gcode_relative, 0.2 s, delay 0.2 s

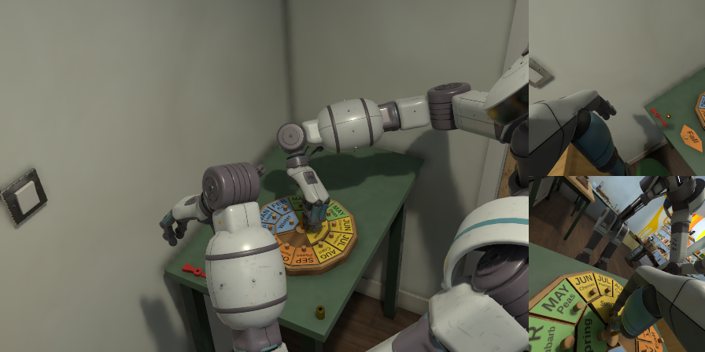R 617 -212 58, 1 25 -97, -84 53 13, 1, tips 22 42 153, 24 72 155, 9 56 80. L 673 188 315, 0 0 -100, -100 0 0, 119, tips 21 14 152, 30 -130 154, 6 -130 154. Base. Camera 45 870 1205, 43 -66 -62, -86 -50 -8

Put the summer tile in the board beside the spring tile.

T1 G91 G1 X-2.0 Y-0.3 Z-2.6 A0.1 B-2.5 C0.0 S2.3
T1 M100 (thumb) -0.5 -4.0 0.5
T1 M100 (index) -0.5 3.6 0.5
